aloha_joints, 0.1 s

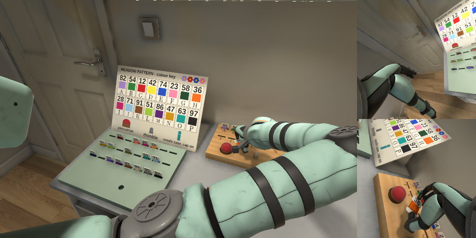R joints 81 116 -100 107 68 -14 41, 477 -543 76, 17 -9 -98, 98 -1 18, 23, tips 14 15 91, 13 63 92, 5 38 54. L joints 149 70 -95 121 -114 103 -123, 446 123 344, 0 1 -100, -98 -19 0, 81, tips 13 10 103, 18 -89 104, 3 -90 105. Torso joints 163. Base. Camera -72 -242 639, 80 -12 -59, -18 -98 -5
[2.596, 1.222, -1.653, 2.113, -1.998, 1.794, -2.139, 1.00, 0.013, 0.010, 0.103, 0.018, -0.089, 0.104, 0.003, -0.090, 0.105, 1.421, 2.019, -1.750, 1.871, 1.184, -0.240, 0.719, 0.28, 0.014, 0.015, 0.091, 0.013, 0.063, 0.092, 0.005, 0.038, 0.054, 0.163, 0.000, 0.000, 0.000]

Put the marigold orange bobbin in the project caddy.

[2.596, 1.222, -1.653, 2.113, -1.998, 1.794, -2.139, 1.00, 0.013, 0.010, 0.103, 0.018, -0.089, 0.104, 0.003, -0.090, 0.105, 1.424, 2.034, -1.771, 1.889, 1.069, -0.193, 0.765, 0.10, 0.013, 0.018, 0.090, 0.014, 0.060, 0.091, 0.005, 0.038, 0.054, 0.163, 0.000, 0.000, 0.000]
